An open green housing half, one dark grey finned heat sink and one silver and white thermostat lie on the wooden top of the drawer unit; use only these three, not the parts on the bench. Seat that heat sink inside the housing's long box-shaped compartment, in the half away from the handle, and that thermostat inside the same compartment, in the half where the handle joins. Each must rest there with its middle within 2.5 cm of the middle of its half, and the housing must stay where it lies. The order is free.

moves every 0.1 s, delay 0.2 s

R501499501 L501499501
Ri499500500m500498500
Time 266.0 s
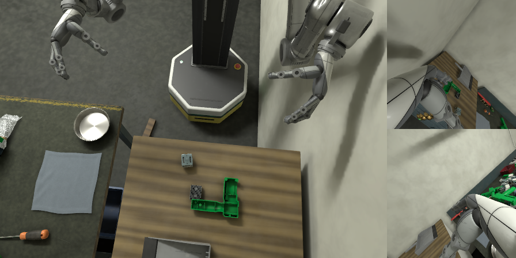C571 R425656353557534425421498439104t509490633i525612635m507613635r489613631e415712456 L558653325410537476461461583104t509510633i525388635m506387635r489387631e594705396

Ri497500500m499479498r500489501
Ri494500500m498453484r499455493
Ri493500499m500441458r499436468
Rm501457454r500445443
Rm502481466r501474448
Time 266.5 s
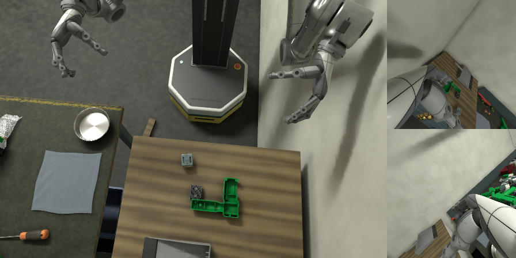C571 R425656353557534425421498439083t509490633i519612635m505566619r488569624e415712456 L558653325410537476461461583104t509510633i525388635m506387635r489387631e594705396

Rr501494475
Rm500498493r501499493
Rm500500495r501501497
hold
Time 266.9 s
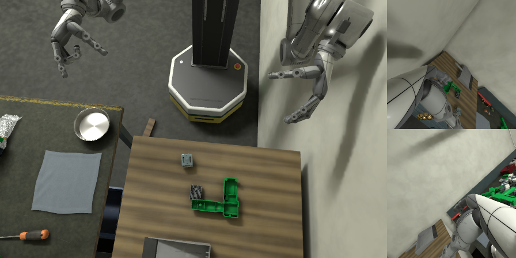C571 R425656353557534425421498439073t509490633i517612634m507547584r489542575e415712456 L558653325410537476461461583104t509510633i525388635m506387635r489387631e594705396

R501499500500500499500r500501498
R503498496500500495500
R505498492500500490500e501499491
R507498487501499486500e499498489
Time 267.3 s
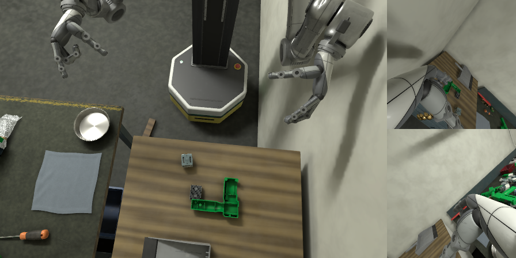C571 R425656352558532425421500439074t509490633i517612634m507547581r489544571e416712455 L558653325410537476461461583104t509510633i525388635m506387635r489387631e594705396

R508497482502499482500e501497484
R509497478502499478500e503497480
R512497474503499474500e503496477
R515497470505500470500e503495474
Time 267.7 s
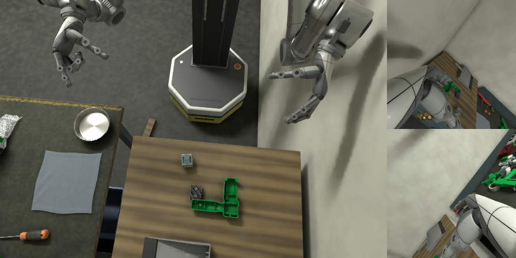C571 R429654345566517426425522438074t509490633i517612634m507547581r489544571e416711449 L558653325410537476461461583104t509510633i525388635m506387635r489387631e594705396

R517497466507500467500e505493470
R520498464509500465500e506492468
R522499461512500463500e506490466
R525500459514501461500e506487464
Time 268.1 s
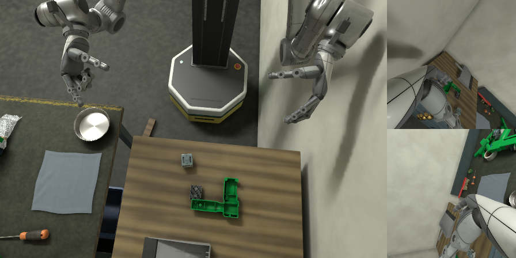C571 R436653330568491427446561442074t509490633i517612634m507547581r489544571e418709437 L558653325410537476461461583104t509510633i525388635m506387635r489387631e594705396

R529502458517501461500e507485464
R533504457520502461500e509483462
R536506457523503460500e510481461
R539508459526504461500e510479461
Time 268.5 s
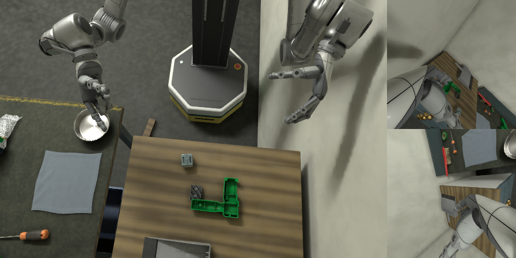C571 R447653311556473422492592462074t509490633i517612634m507547581r489544571e421703422 L558653325410537476461461583104t509510633i525388635m506387635r489387631e594705396

R541510461528505463500e511476462
R542511464530507466500e512474463
R543512469531508468500e512473464
R543513473532509470500e513472466
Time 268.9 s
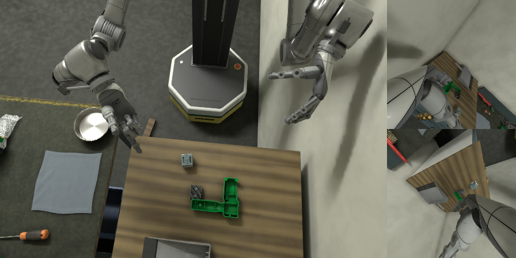C571 R464658292535482408543590499074t509490633i517612634m507547581r489544571e426694406 L558653325410537476461461583104t509510633i525388635m506387635r489387631e594705397

R542514477533511472500e514471467
R540514481533512475500e515470469
R537513485533513478500e515469472
R534511488532515480500e515469474
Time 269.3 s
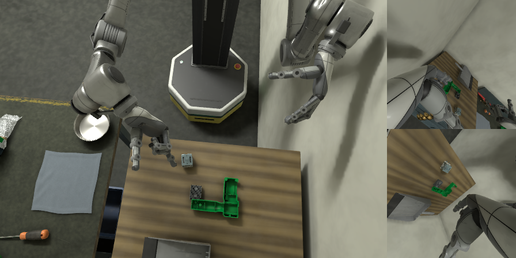C571 R481666281519516403578558525074t509490633i517612634m507547581r489544571e432682393 L559653325410537476461461583104t509510633i525388635m506387635r489387631e594705396

R530509491530516482500e514470477
R525508494527516484500e513472480
R522506496525516486500e514473482
R519504497523516488500e515475484
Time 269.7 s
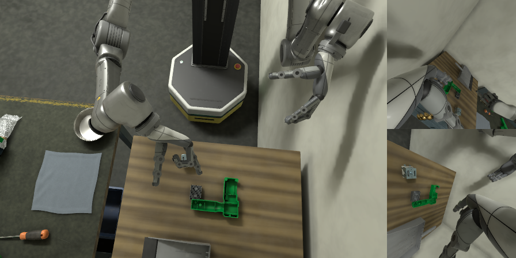C571 R493672277507554416595522522074t509490633i517612634m507547581r489544571e437670383 L559653325410537476461461583104t509510633i525388635m506387635r489387631e594705396

R515502498521515490500e514476486
R512501498518514492500e512478488
R509500499515513493500e510482491
R507499499512512494500e509485493
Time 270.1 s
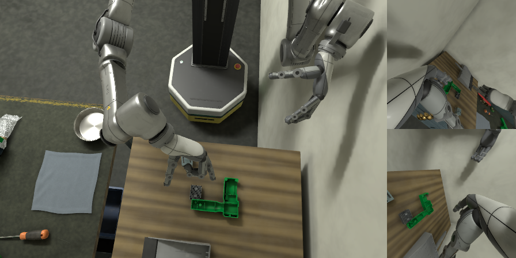C571 R500675276500577436600503504074t509490633i517612634m507547581r489544571e442660377 L559653325410537476461461583104t509510633i525388635m506387635r489387631e594705397

R505499500509509496500e508487494
R503498501506507497500e507490494
R502499501504505498500
hold
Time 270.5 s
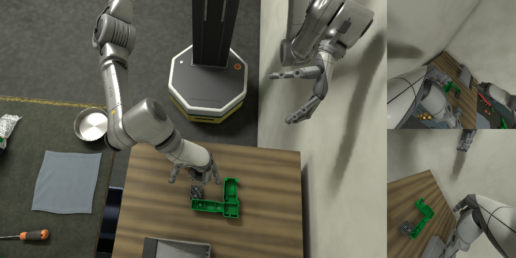C571 R503676275497586449599497489074t509490633i517612634m507547581r489544571e445655375 L559653325410537476461461583104t509510633i525388635m506387635r489387631e594705396

hold
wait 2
R499498502
R499497503
hold
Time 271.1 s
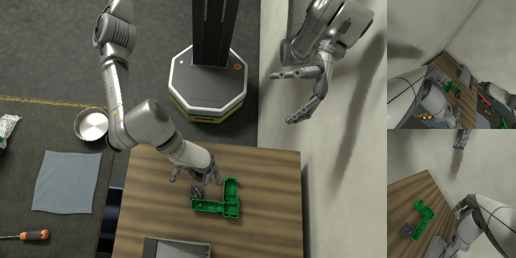C571 R503676275497587450599496487074t509490633i517612634m507547581r489544571e445655375 L559653325410537476461461583104t509510633i525388635m506387635r489387631e594705396

hold
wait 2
R500501502 L500502502
R499507502e503506499 L500508502e500508500
R499514502e503514498 L499514501e500515498
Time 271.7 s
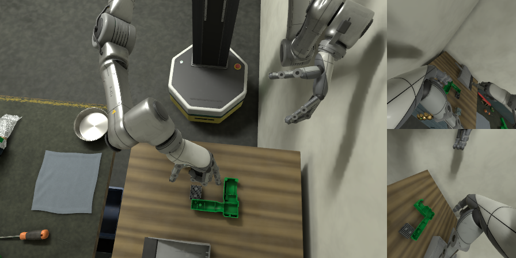C571 R503676276497586450599496487074t509490633i517612634m507547581r489544571e445655375 L559653325410537476461461583104t509510633i525388635m506387635r489387631e594705397

R499520501e503519498 L499519501e499520498
R500524501e504521499 L500524501e499523502
R500525502e503522500 L500525501e500524504
R500522502e503521499 L500522502e500522502
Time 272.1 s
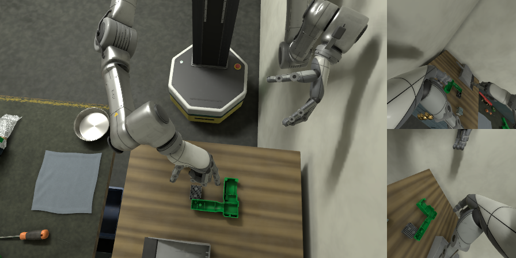C571 R503683276497587450599496487074t509490633i517612634m507547581r489544571e444663375 L559661325410537476461461583104t509510633i525388635m506387635r489387631e594713397

R499519502e503519499 L500520502e500521500
R500519502e504519499 L499520501e500521500
R500518502e504518498 L499519501e500520499
R500519501e504519499 L500518501e500520499
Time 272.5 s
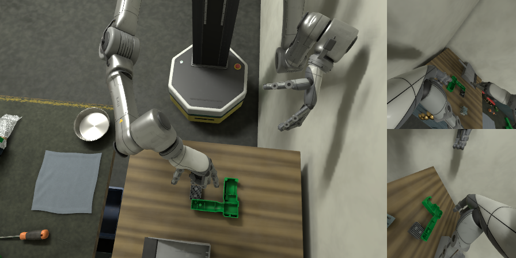C571 R503693276497586450599496487074t509490633i517612634m507547581r489544571e444672375 L559671325410537476461461583104t509510633i525388635m506387635r489387631e594723398

R499519501e503519499 L500519501e500520499
R499519502e503519499 L500519501e499520499
R499518502e503518499 L500518501e499520499
R500519502e503518499 L499518502e500520500
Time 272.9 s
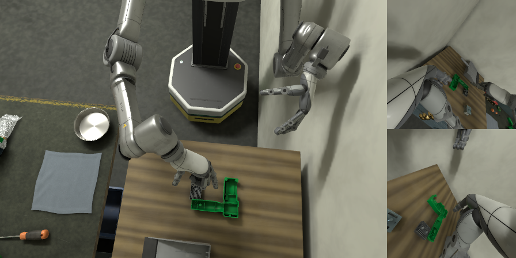C571 R503702276497586450599496487074t509490633i517612634m507547581r489544571e445681375 L559680325410537476461461583104t509510633i525388635m506387635r489387631e594732398

R500519501e503518499 L499519502e500520500
R500518501e503518499 L500519501e500520499
R500517502e503518498 L500517501e500519498
R500514502e503516498 L500513501e500517495
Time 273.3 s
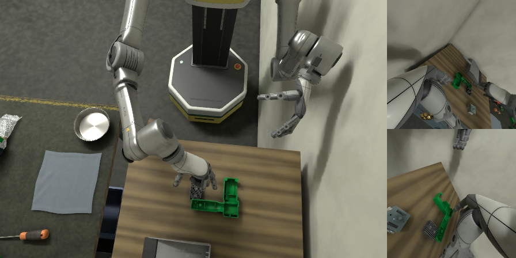C571 R503710276497586450599496487074t509490633i517612634m507547581r489544571e445690375 L559688325410537476461461583104t509510633i525388635m506387635r489387631e594740398

R499507501e503510498 L500507501e500511495
hold
hold
hold
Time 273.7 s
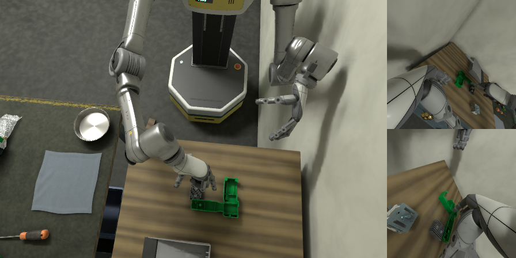C571 R503716275497586450599496487074t509490633i517612634m507547581r489544571e444695375 L559693325410537476461461583104t509510633i525388635m506387635r489387631e594745396

R500500502
L499500501
hold
hold
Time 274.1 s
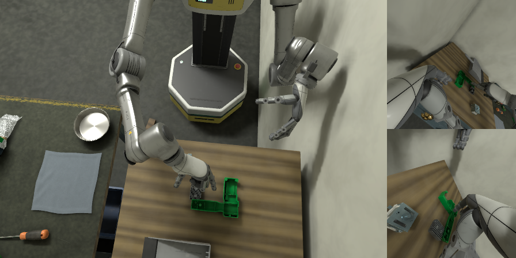C571 R503715276497586450599496487074t509490633i517612634m507547581r489544571e444695375 L559693325410537476461461583104t509510633i525388635m506387635r489387631e594745396

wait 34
R500502498t500503501i499495502
R500506495t501506501i499490502
R500507493t502509500i500487501
R500507493500500499500t502511500i500488500
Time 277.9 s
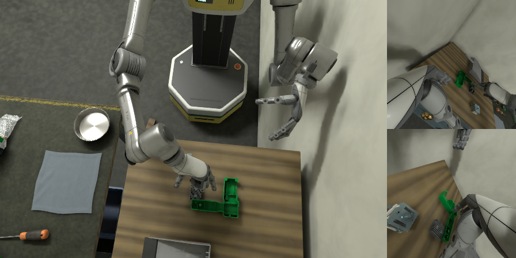C571 R503716275497586450599496487071t509491633i516610635m507547581r489544571e446694375 L559693325410537476461461583104t509510633i525388635m506387635r489387631e594745396

R501509494t502510500i500491500
R500511494500500500500t502510500i500491500
R500512496t502510500i500490500
R500514498t502510500i500491500
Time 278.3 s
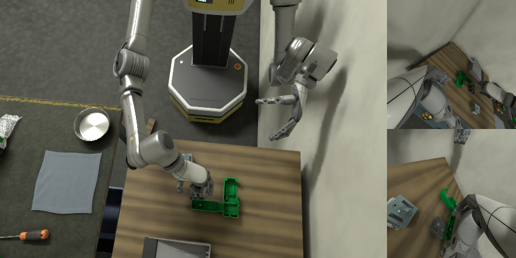C571 R503721271498587450599495487051t511504634i516595636m507547581r489544571e450693374 L559693325410537476461461583104t509510633i525388635m506387635r489387631e594745396

R499514498t501504500i500497500
R499511499t501504500i500498500
R500506501
R500501502
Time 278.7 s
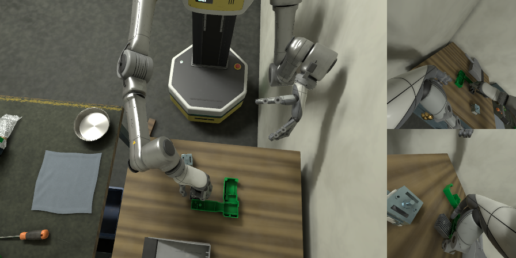C571 R503727269498587450599496487037t513514634i516586636m507547581r489544571e452695374 L559693325410537476461461583104t509510633i525388635m506387635r489387631e594745396

Rt500502500
Rt500503500i501493499m500500499r500500499
Rt500499500i500498500r501500500
Rt500501500i500496500r500500501
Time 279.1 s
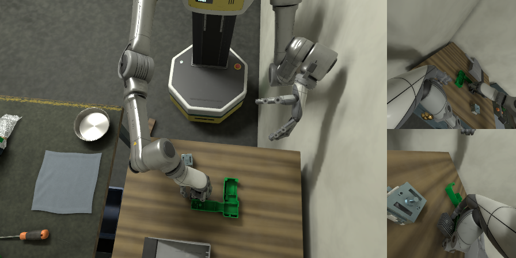C571 R503728269497587450599496487033t513516634i516584636m507547580r489544571e452695374 L559693325410537476461461583104t509510633i525388635m506387635r489387631e594745396

Rt500504500i499495500r500500501
R499498502t501508500i499491500
Rt502511500i500493500
Rt502510500i500495500m500500501
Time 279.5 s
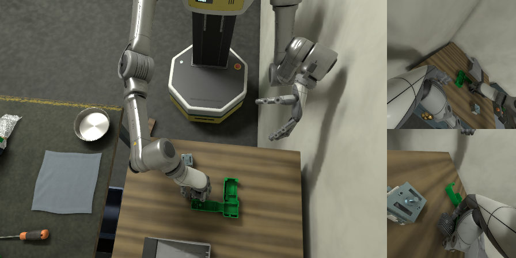C571 R503728269497587450599496487026t514520634i516577635m507547580r489543572e452695374 L559693325410537476461461583104t509510633i525388635m506387635r489387631e594745396

R500497502t499500500
R500491504t500506498i502488497m500500499r500500498
R500484507t501513497i503481495m500500496r500500497
R500473507t501519495i503480494r500500497
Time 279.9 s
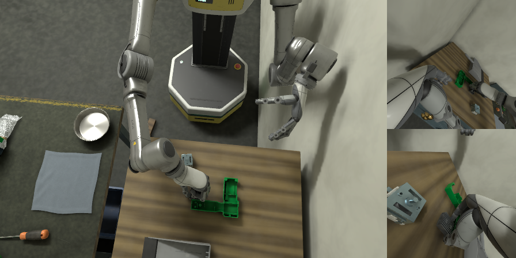C571 R503726269497587450599496487021t514523634i516574636m507547580r489544572e451695374 L559693325410537476461461583104t509510633i525388635m506387635r489387631e594745396

R502465505499500500500t502521495m500500497r500500497
R512465505494500500500t502521495i502482495m500500497r500500497
R524472506490500501500t502520495m500500497r500500497
R534485505486500501500t502520495m500500497r500500497
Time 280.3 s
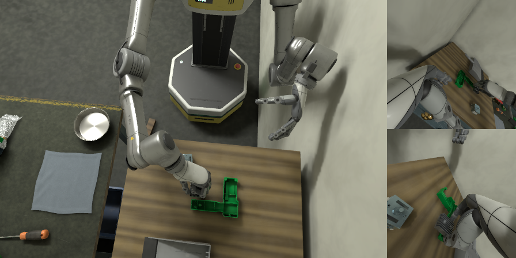C571 R505714271497585447599495487019t514524634i517572635m507547575r489544567e448691373 L559693325410537476461461583104t509510633i525388635m506387635r489387631e594745396

R539495504484500501500t502520495i502481494m500500497r500501497
R540501505483500501500t502520495m500500497r500501497e514521504
R540501505483499500500t502519495m500500497r500501497
R535504504485499500500t502520495m500501497r500501497
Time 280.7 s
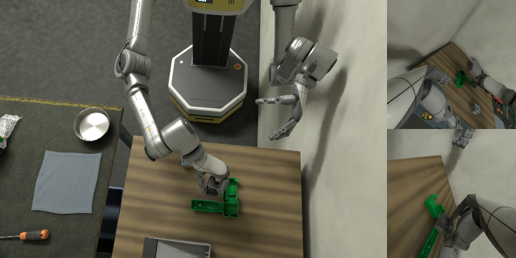C571 R521710272495571430599495488019t514524634i517573635m507547571r489544564e451697374 L559693325410537476461461583104t509510633i525388635m506387635r489387631e594745396

R527507504488500500500t502520495
R515511503493500500500t502519495m500501498r500501499
R505511503t502520495m500501499r500501499
R499508502t502520495
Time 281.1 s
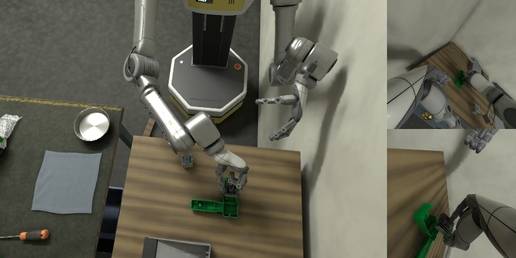C571 R533713272495558419599493489020t514524634i517573635m507548568r489545561e455703376 L559693325410537476461461583104t509510633i525388635m506387635r489387631e594745396

Rt502520495
Rt502519495
Rt502520495
Rt502520495
R498498501502500499500t502520495
R498498501503500497500t502520495
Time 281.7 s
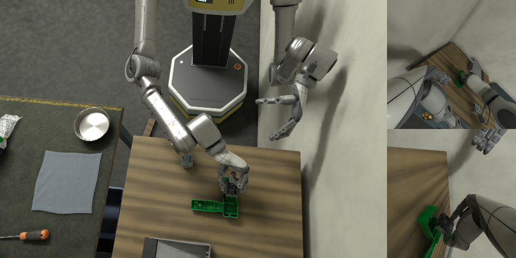C571 R533715272496558419599493490020t514524634i517573635m507549568r489546560e455705377 L559693325410537476461461583104t509510633i525388635m506387635r489387631e594745396

R498498501504499496500t502520495
R498498501505499496500t502520495
R497497500506499496500t502520495
R498498500505500496500t502520495
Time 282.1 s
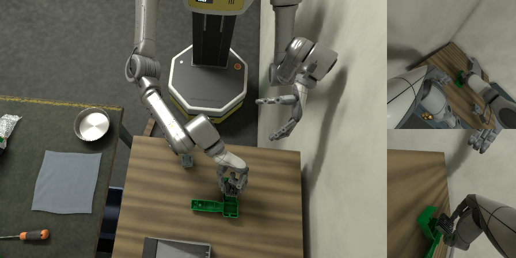C571 R532715272499562422599490490020t514524634i517573635m507549568r489546560e456704377 L559693325410537476461461583104t509510633i525388635m506387635r489387631e594745396

R498499501504500497500
R498499502504500497500
R498500501
R500502501
